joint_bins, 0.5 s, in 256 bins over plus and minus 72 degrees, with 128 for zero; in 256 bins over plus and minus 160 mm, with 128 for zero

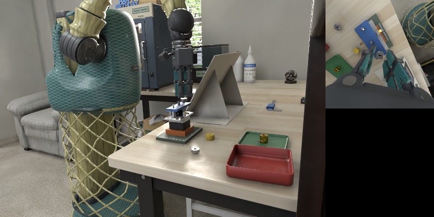R joints 155 -14 -10 130 -146 31 -72, 561 -238 909, 0 -1 -100, -62 78 0, 30. Torso joints 544. Camera 901 -1020 1054, -47 85 -23, 88 47 -6

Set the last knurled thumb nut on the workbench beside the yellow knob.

128 128 128 128 130 128 218 68 129
